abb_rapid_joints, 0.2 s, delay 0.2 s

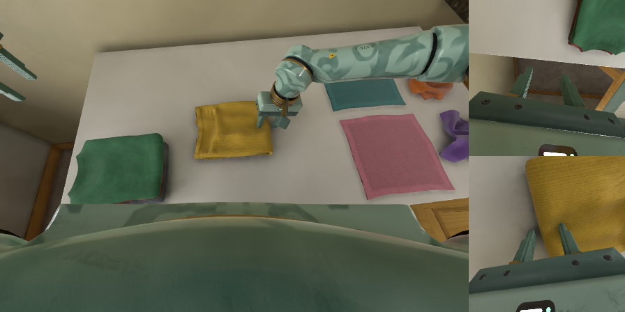R joints 94 32 -110 105 -119 73 -131, 444 -105 806, -2 13 -99, -9 99 14, 42. L joints 96 81 -81 101 130 -119 -30, 436 479 982, -1 2 -100, -100 0 1, 52. Torso joints 281. Base. Head 0 69. Camera 145 0 1290, 36 0 -93, 0 -100 0
T_ROB_R: MoveAbsJ [93.7,32.3,-110.0,105.4,-118.5,72.9,-131.0], vmax, fine, tool0;
T_ROB_R: g_MoveTo 42.0;
T_ROB_L: MoveAbsJ [96.3,81.2,-80.5,101.3,130.3,-119.2,-29.6], vmax, fine, tool0;
T_ROB_L: g_MoveTo 51.5;
Set_torso [281.2];
Set_base [0.0,0.0,0.0];
Set_head [0.1,68.8];

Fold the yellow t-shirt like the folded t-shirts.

T_ROB_R: MoveAbsJ [93.1,32.1,-110.2,105.0,-118.9,72.5,-130.8], vmax, fine, tool0;
Set_base [0.0,-0.1,0.0];
